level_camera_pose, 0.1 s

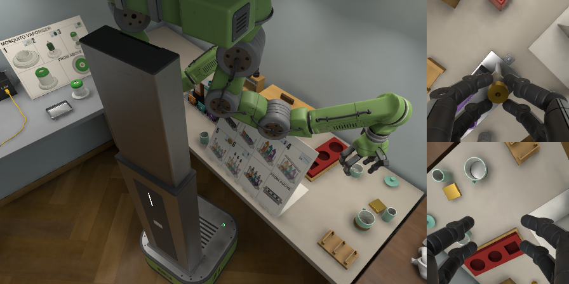R 463 802 599, 0 100 0, -99 0 -10, 56, tips 18 -36 146, 18 36 147, -18 36 147, -18 -36 146. L 69 885 1061, 0 100 0, -16 0 -99, 11, tips 18 14 147, 18 -14 147, -18 -14 147, -18 14 147. Base. Camera 1039, -1 75 66, 100 1 0
R616701400500600500401500490056t500500500i500500500m500500500r500500500 L517721515500600500484500401011t500500500i500500500m500500500r500500500 B500500500

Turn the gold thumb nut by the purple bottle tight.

R616701400500600500401500490057r500499500 L517721515500600500487500401001t500495500i500506500m500505500r500495500
